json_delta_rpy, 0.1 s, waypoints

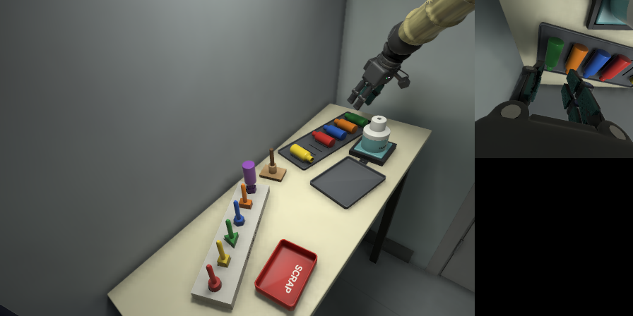R 815 -711 907, 40 -7 -91, 32 95 7, 43. Camera 551 170 1397, 55 -55 -63, -77 -63 -13

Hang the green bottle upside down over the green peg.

{"arm": {"position": {"x": -3.9, "y": -3.2, "z": -20.0}, "rotation": {"roll": -3.5, "pitch": 0.1, "yaw": 2.2}}}
